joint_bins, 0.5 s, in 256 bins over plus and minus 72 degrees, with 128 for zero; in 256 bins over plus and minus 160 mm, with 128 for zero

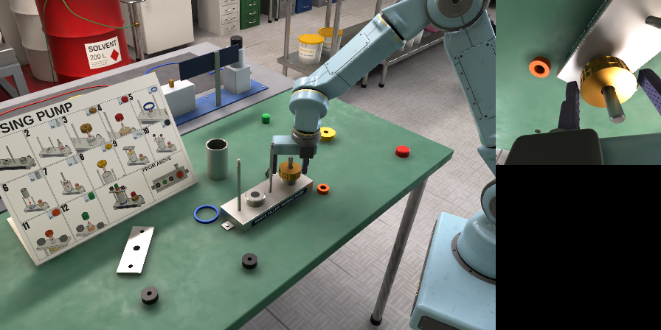R joints 25 32 36 113 -40 50 -105, 517 20 69, 0 1 -100, 88 48 1, 64. Torso joints 516. Base. Camera 241 816 693, 38 -71 -59, -88 -48 0

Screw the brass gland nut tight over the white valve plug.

140 137 145 121 109 140 56 203 128 128 128 128
